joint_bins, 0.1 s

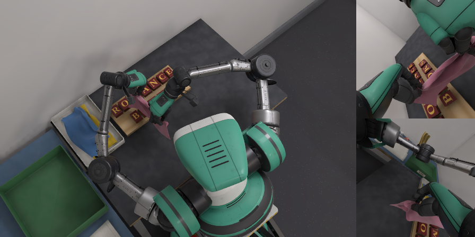R joints 130 41 -82 111 123 -64 -18, 437 23 165, 0 7 -100, 1 100 7, 0, tips 13 42 125, 24 56 126, 6 59 125, -10 43 56, -22 42 51. L joints 113 24 -62 74 101 -89 -40, 604 21 161, 13 6 -99, 2 100 6, 0, tips 15 -32 124, 24 -44 124, 7 -44 124, -10 -43 56, -22 -42 51. Torso joints 89. Base. Camera -150 328 1520, 37 -24 -90, -61 -79 -4

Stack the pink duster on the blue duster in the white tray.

128 127 128 127 128 128 128 0 128 128 128 128 128 128 128 128 128 128 128 128 128 128 128 128 128 128 127 128 128 127 0 128 128 128 128 128 128 128 128 128 128 128 128 128 128 128 128 132 139 128
